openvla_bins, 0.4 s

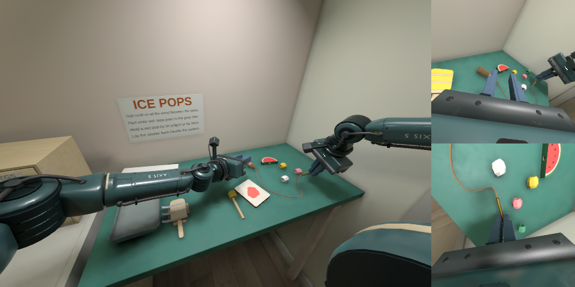R 363 104 531, 1 68 73, -21 -71 67, 4. L 104 54 530, 70 -18 70, 72 11 -69, 26. Base. Camera 400, 0 -88 -48

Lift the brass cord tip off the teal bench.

107 116 132 164 93 99 0 141 131 138 125 123 100 60 128 128 128
